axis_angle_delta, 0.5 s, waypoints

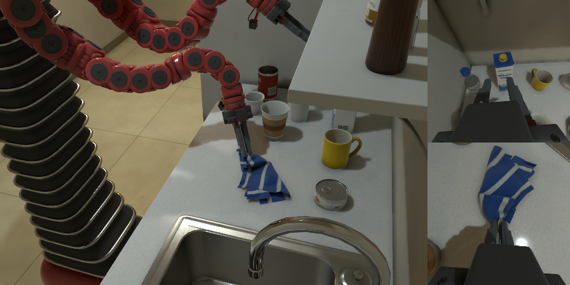R 678 -36 941, 35 -38 -86, -73 -68 0, 7. L 795 231 1216, 81 4 -58, 5 -100 1, 30. Camera 931 -994 1703, -28 76 -59, 95 32 -4

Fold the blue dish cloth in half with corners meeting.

right position: 0.2 -0.2 -0.4; rotation: 0.10 0.41 -0.91 0.4; gripper: 0.7
left position: 0.0 0.0 0.1; rotation: 0.08 -0.08 0.99 0.2
